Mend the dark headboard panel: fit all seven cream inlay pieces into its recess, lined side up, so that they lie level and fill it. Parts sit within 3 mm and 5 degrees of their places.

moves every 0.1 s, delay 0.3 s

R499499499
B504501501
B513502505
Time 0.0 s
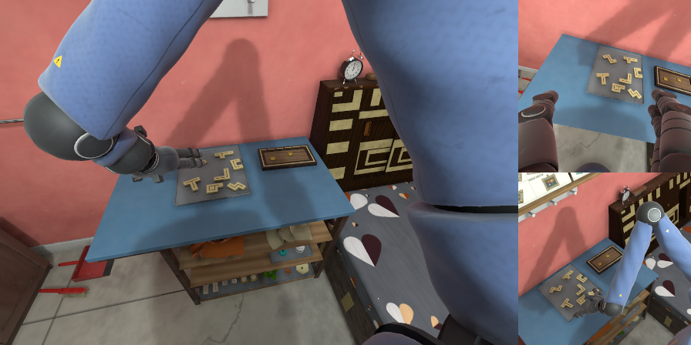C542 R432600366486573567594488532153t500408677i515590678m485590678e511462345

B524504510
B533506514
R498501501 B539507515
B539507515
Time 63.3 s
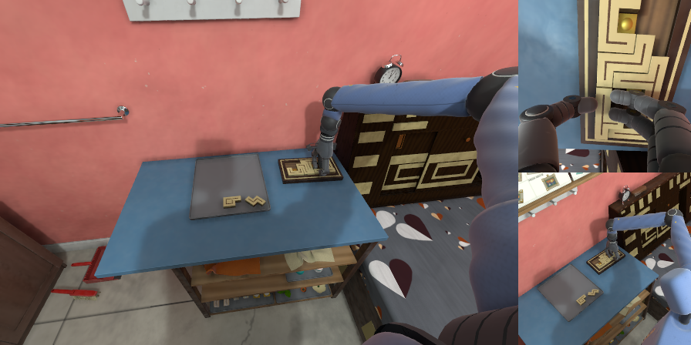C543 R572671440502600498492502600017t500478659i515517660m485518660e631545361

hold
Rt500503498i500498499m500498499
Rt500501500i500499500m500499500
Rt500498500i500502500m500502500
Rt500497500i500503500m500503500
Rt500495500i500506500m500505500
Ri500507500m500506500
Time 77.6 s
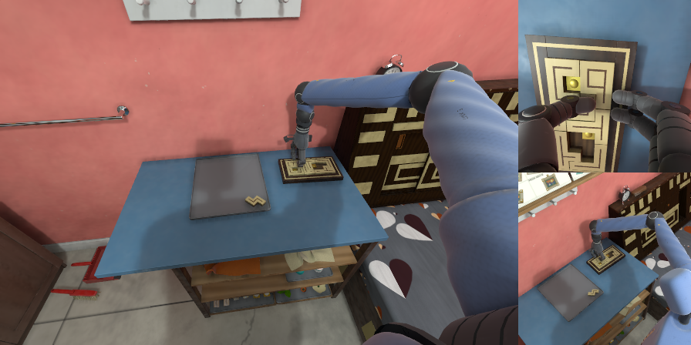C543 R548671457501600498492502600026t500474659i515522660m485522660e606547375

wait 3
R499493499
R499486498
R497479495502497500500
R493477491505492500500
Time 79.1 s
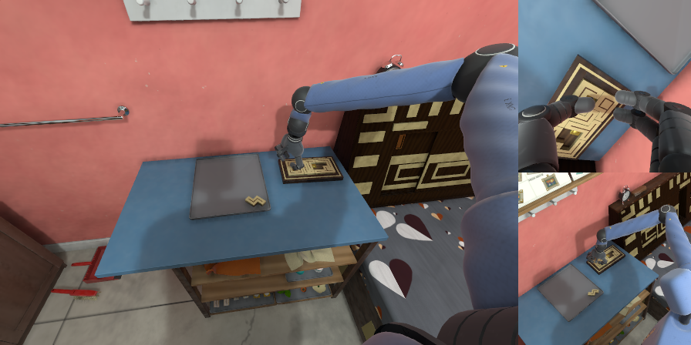C543 R532660441498595532433475570029t500474659i515525660m485525661e620536367

R458502457507457484500e477494511
R460505460503459484500e473491512
R463508464500462484500e469493513
R467511467496466485500e467495513
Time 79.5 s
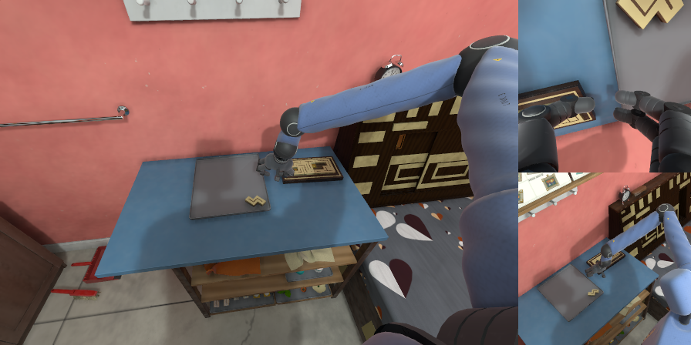C542 R513661422490588547401486506029t500474659i515525660m485525661e617533368

R471512473491470487500e464496513
R475511478487474487500
R479509482483479488500
R483508486482484490500
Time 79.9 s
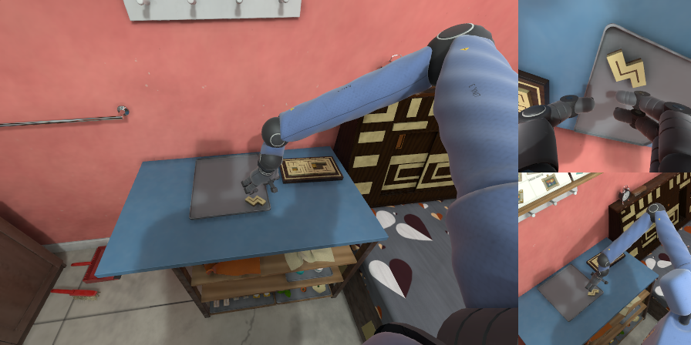C542 R497665407487592538412507453029t500474659i515525660m485525661e603529374

R488505491483488492500
R492503493486492494500
R495501495491495496500e479501504
R497500497495498497500
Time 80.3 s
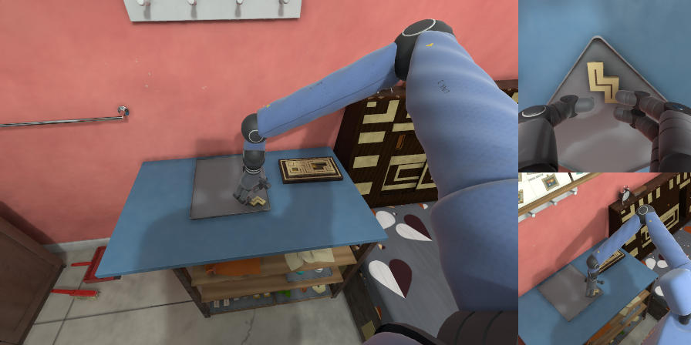C543 R490671399495599513431506428029t500474659i515525660m485525661e587528379

R498499499498499499500
hold
hold
hold
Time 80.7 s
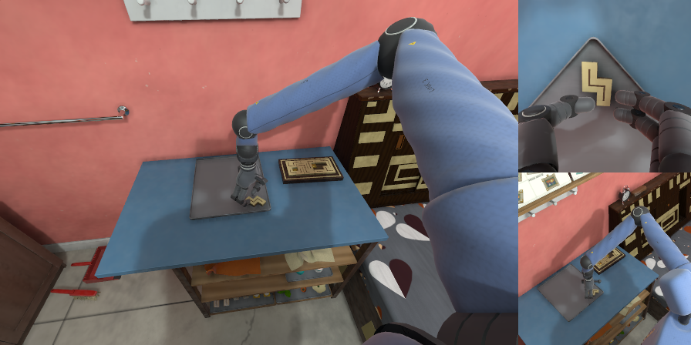C543 R488671397500600500436500423029t500474659i515525660m485525661e578527381

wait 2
R499500500
R499502500
R500505500
R500506499
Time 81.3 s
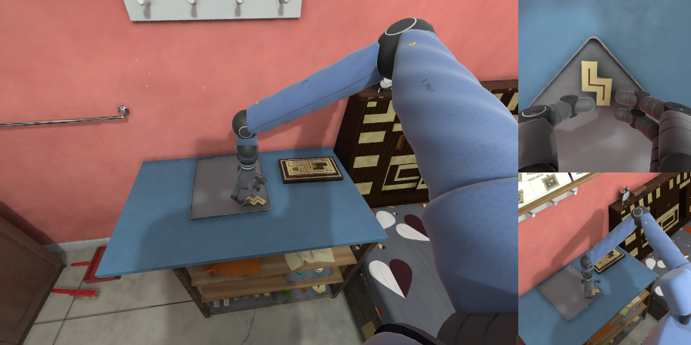C543 R488671398500600500437500423029t500474659i515525660m485525661e578527381

R499506499
R499504499
hold
R499500498
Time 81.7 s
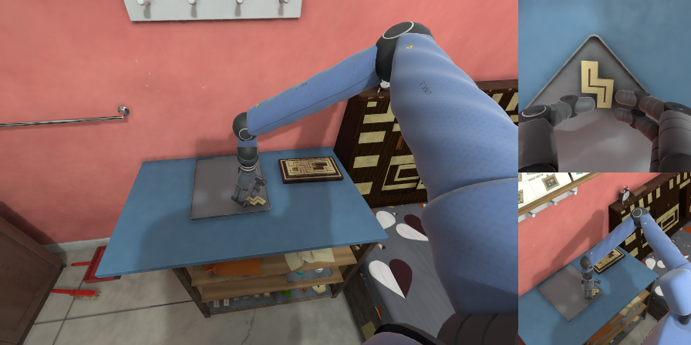C543 R488674398500600500437500423029t500474659i515525660m485525661e578529381

R499499498
hold
hold
Rt500505500i500495500m500494500
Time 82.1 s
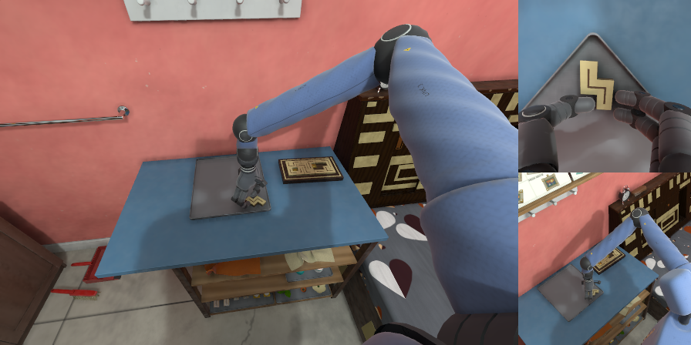C543 R488675398500600500437500423029t500474659i515525660m485525661e577530381

hold
Ri500495500m500494500
Rt500503500i500495500m500494500
Ri500495500m500494500
Rt500498500i500495500m500499499
Rt500500498i500499499m500498498
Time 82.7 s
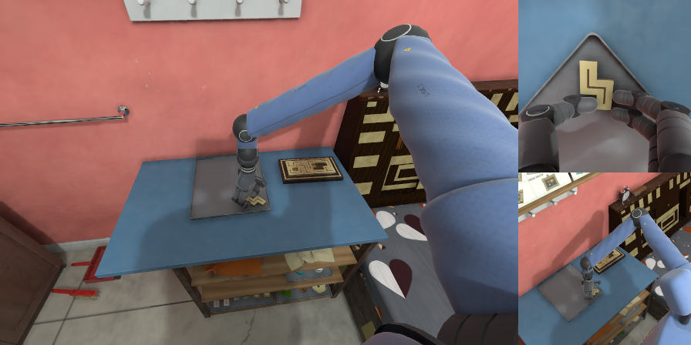C543 R488675398500600500437500423019t500478659i515520660m485520661e577530381

Rt500503497i500499498m500498498
Rt500506497i500499498m500496498
Ri500498499
Rt500506498i500497499m500495498
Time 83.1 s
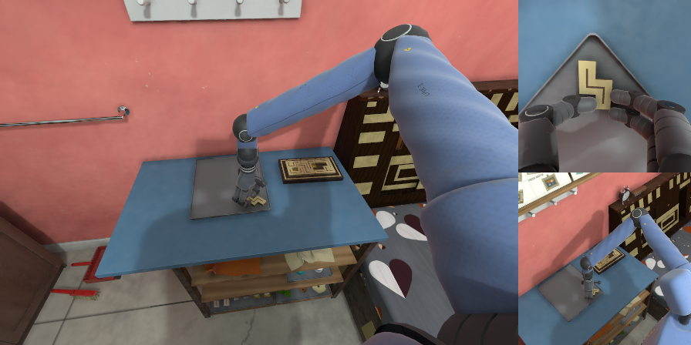C543 R488675398500600500437500423018t500477659i515517661m485517660e577530381

hold
hold
R499494499
R500489500
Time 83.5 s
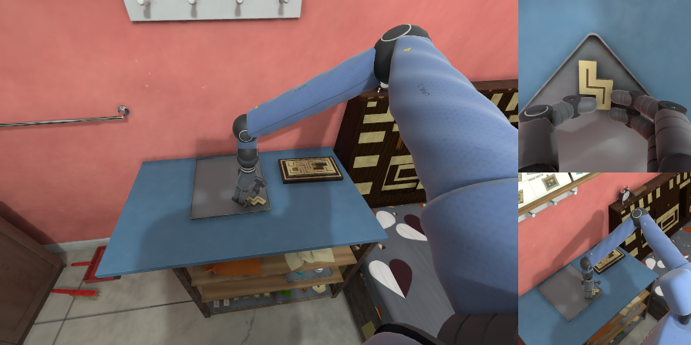C543 R488675398500600500437500423018t500478659i515518660m485517660e577530381

R504484502500499500500
R510482504500498499500
R521483511500495499500e517486494
R531487518500491500500e524488492
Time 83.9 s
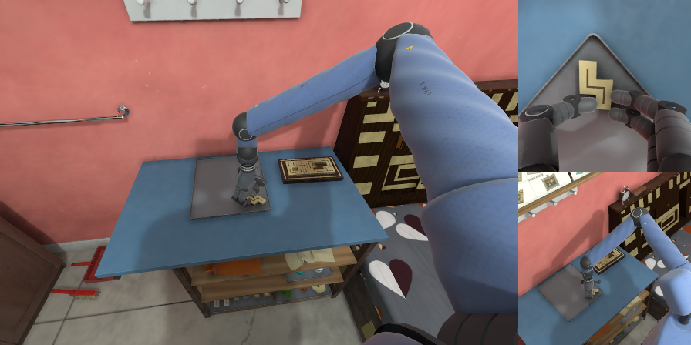C543 R488673398500600500437500423018t500478659i515518660m485517660e578529381

R541492524500488500500e535499491
R550497528500487500500e544512490
R556499531500486500500e542512489
R558499533500484500500e544515487
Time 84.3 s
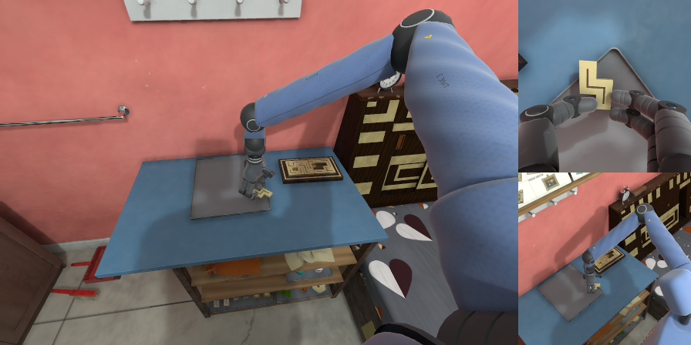C542 R496667403500600500443500418018t500478659i515518660m485518660e585523378

R558498533501484500500e539514487
R558499533501484499500e534510487
R556498532501485499500e530513488
R553498530501486499500e526512489
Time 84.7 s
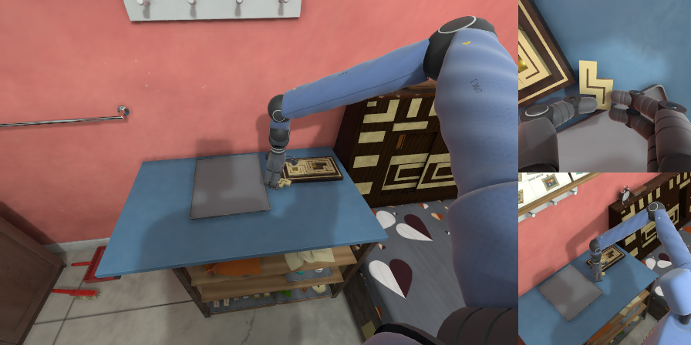C543 R520666416499600499462499407018t500478659i515518660m485517660e604527373

R549498527501487500500e519506491
R543498525501488499500e515508493
R537498522501490499500e514514494
R532499518501491499500e509510496
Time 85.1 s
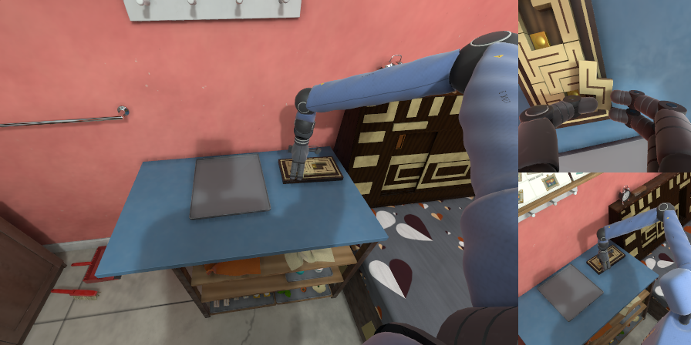C543 R544666430500600499484499401018t500478659i515518660m485517660e618531367

R526500514501493499500
R520500510501495499500
R514499507501496500500
R509499505501497500500
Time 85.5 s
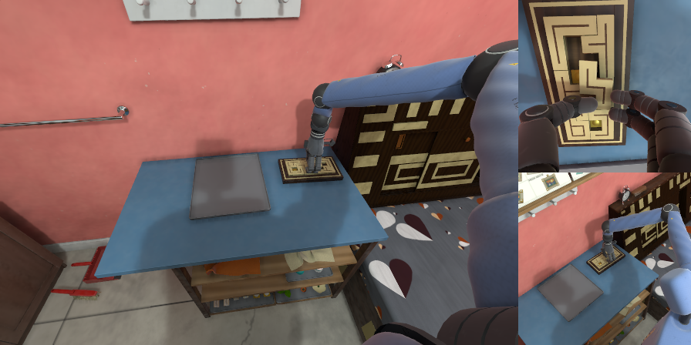C543 R561666440500600499501499400018t500478659i515518660m485517660e624534364

R505499503
R502499501
hold
hold
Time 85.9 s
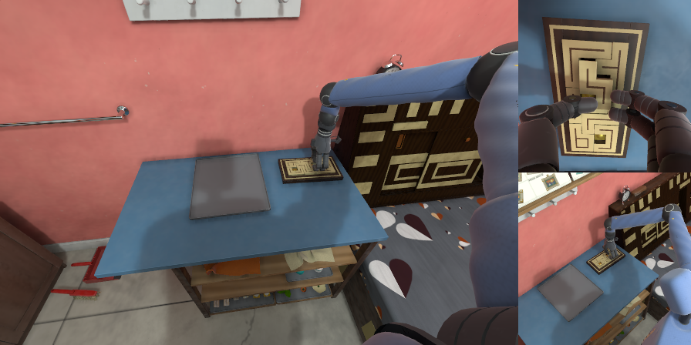C543 R568667444500600500507500400018t500478659i515518660m485517660e626534363

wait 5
R499498499500499499500
hold
R499499499
R499500499
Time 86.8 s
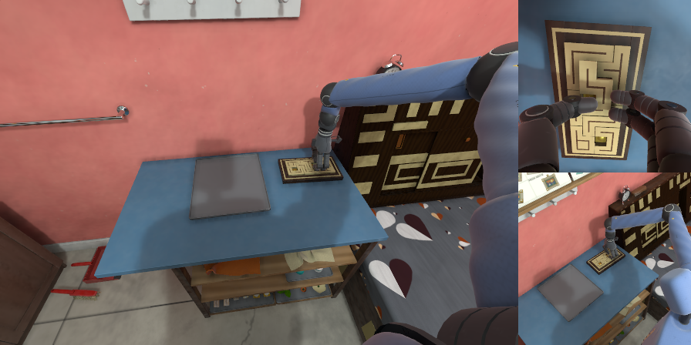C543 R569667445500600500507500400018t500478659i515518660m485517660e626534363

R499501499
R499502499
R499502499
R499503499
